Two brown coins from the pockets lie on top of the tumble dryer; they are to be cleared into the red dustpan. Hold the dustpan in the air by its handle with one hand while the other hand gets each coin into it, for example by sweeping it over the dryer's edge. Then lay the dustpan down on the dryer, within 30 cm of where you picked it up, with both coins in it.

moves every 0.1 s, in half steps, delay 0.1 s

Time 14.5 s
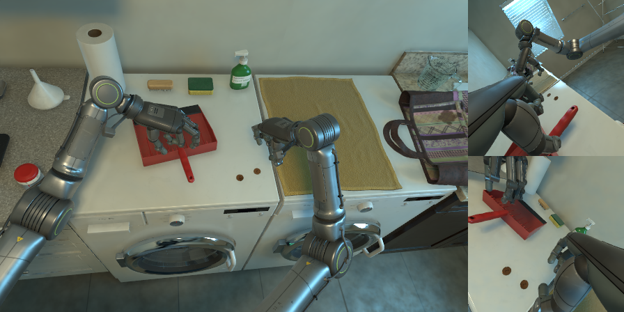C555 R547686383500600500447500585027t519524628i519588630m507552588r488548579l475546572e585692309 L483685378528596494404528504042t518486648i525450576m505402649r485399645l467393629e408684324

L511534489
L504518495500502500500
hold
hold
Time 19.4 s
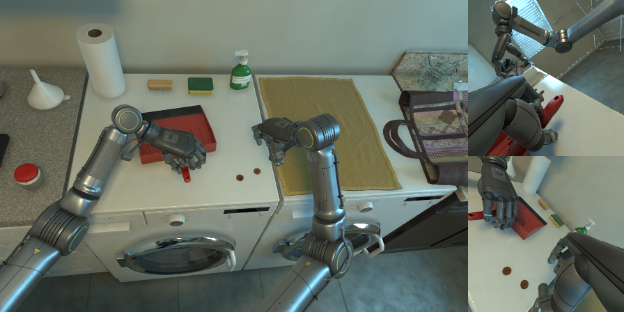C555 R547686383500600500447500585027t519524628i519588630m507552588r488548579l475546572e585692309 L490706375529596493405529510016t517474649i525450577m504430642r486414645l469406631e413698320

Lm500489504
Lm500492504l499496500
Lt500499499m500496502l499496500
Ll499496500
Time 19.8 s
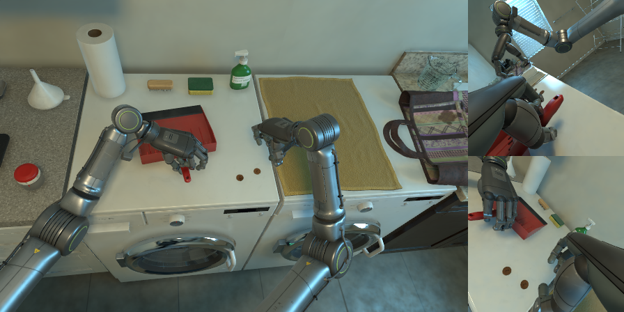C555 R547686383500600500447500585027t519524628i519588630m507552588r488548579l475546572e585692309 L490706375529596493405529510018t518469649i525450576m504416648r485408645l468401631e413698320

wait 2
Lt500492500m500508500r500509500l498499499
Lt500485500m500510499r498508501l498512502
Lt500486500m501513495r499508501l498513502
Lt499483498m501513495r500508500l499513502
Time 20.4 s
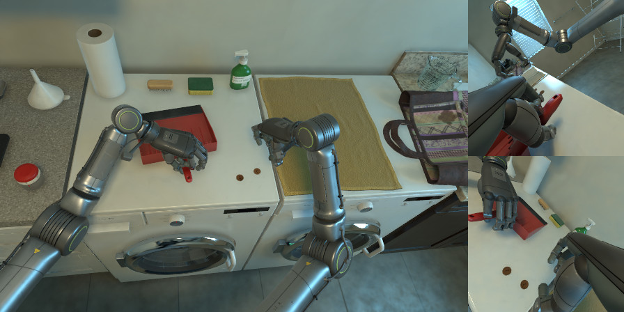C555 R547686383500600500447500585027t519524628i519588630m507552588r488548579l475546572e585692309 L490706375529596493405529510009t518462648i525450576m504421649r485414645l466399631e413698320

Lt502481496m501512494r501509499l499511501
Lt503481494m500512493r501509499l500508500
Lt504484493i499500500m500512493l501506500
Lt503491496m500512493l501503499
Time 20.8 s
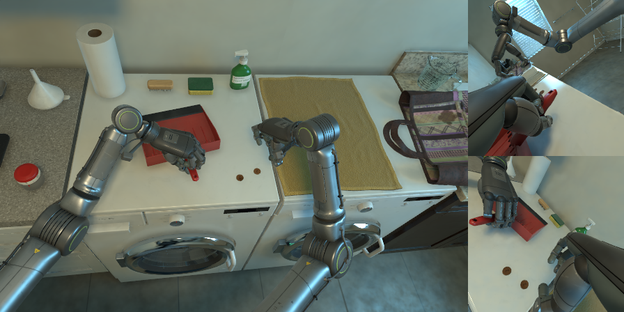C555 R547686383500600500447500585027t519524628i519588630m507552588r488548579l475546572e585692309 L490706375528596493405529510000t519445646i525450576m505433643r485424645l464416633e413699320

L498496497t501495497m501511493l501503499
Lt499497497i499500499
Lt497498497l501503499
Lt494498498l501504499
